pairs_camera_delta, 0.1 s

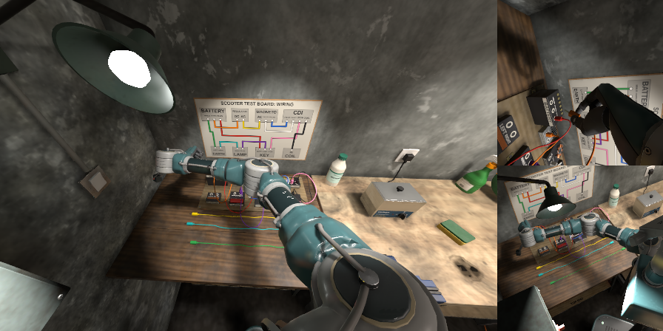R -212 -5 770, 57 36 74, -37 -69 62, 0, tips 20 37 124, 16 57 125, 6 45 63, -10 43 56, -22 42 51. Base. Camera 718, 0 -75 -66

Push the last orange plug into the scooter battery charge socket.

position x=+19 y=-14 z=+31 rotation rx=+4.4 ry=+2.8 rz=-7.9 grip=+1 thumb thumb_x=+2 thumb_y=+30 thumb_z=-15 index index_x=+5 index_y=-30 index_z=-17 middle middle_x=+0 middle_y=+0 middle_z=+0 ring ring_x=+0 ring_y=-1 ring_z=+0 little little_x=+1 little_y=+0 little_z=+0 | base forward=+0 left=+0 turn_left=+0.0
